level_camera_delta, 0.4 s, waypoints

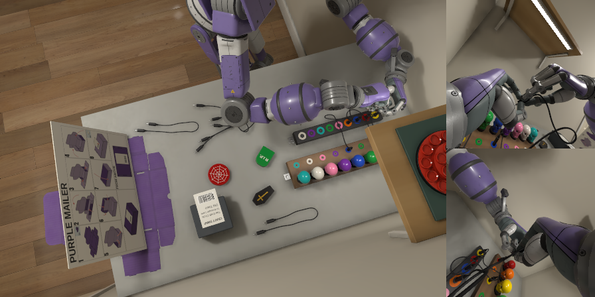R 485 963 368, 49 85 -20, 82 -36 45, 0, tips 15 36 124, 16 56 126, 7 44 65, -10 41 57. L 491 980 358, -82 13 -55, -46 41 79, 1, tips 18 -35 107, 19 -56 108, 6 -46 62, -10 -43 56. Base. Camera 1181, 1 97 23, 100 -1 0

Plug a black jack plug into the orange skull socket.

R500500500500500500501t502515494i503483493m500500498r500501499 L500500500500500500510t499507500i499491500m500501504r500501503 B500501500
